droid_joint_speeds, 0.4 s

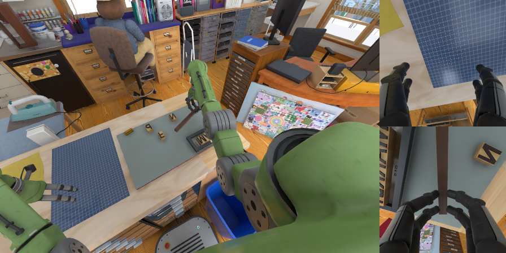R joints 14 34 47 21 46 -129 4, 639 -335 87, 0 0 -100, 88 48 0, 12, tips 18 -13 146, 18 14 146, -18 14 146, -18 -14 146. L joints 28 -23 91 48 63 -152 115, 436 384 95, 2 1 -100, -18 -98 -1, 126, tips 18 74 147, 18 -74 147, -18 -74 147, -18 74 147. Torso joints 769. Base. Head -26 51. Camera 102 -33 689, 56 -27 -78, -44 -90 0

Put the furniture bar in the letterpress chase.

[-0.03, -0.39, 0.29, 0.28, 0.21, -0.30, -0.84, 1.00, 0.000, 0.000, 0.000, 0.000, 0.000, 0.000, 0.000, 0.000, 0.000, 0.000, 0.000, 0.000, 0.00, 0.01, 0.01, -0.02, 0.01, -0.01, 0.01, 0.00, 0.000, 0.000, 0.000, 0.000, 0.000, 0.000, 0.000, 0.000, 0.000, 0.000, 0.000, 0.000, -0.004, 0.000, 0.000, 0.000, 0.00, 0.00]
